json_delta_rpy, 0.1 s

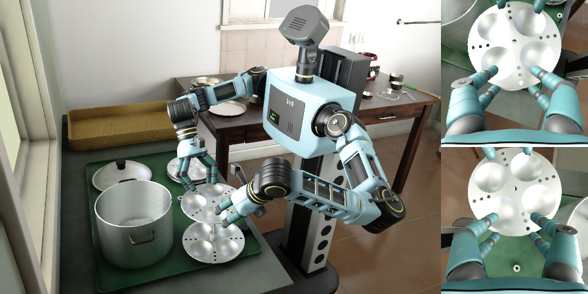R 489 127 168, -5 56 -83, 100 7 -1, 50, tips 19 -33 131, 19 33 131, -19 33 131, -19 -34 131. L 468 280 167, 12 -56 -82, -98 -21 0, 50, tips 19 33 131, 19 -33 131, -19 -33 131, -19 33 131. Base. Camera 848 902 767, -41 -77 -49, -89 45 4

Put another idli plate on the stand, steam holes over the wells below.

{"right": {"position": {"x": 0.0, "y": 1.0, "z": -5.3}, "rotation": {"roll": -0.5, "pitch": -0.2, "yaw": 0.3}}, "left": {"position": {"x": -0.6, "y": 0.9, "z": -6.2}}}
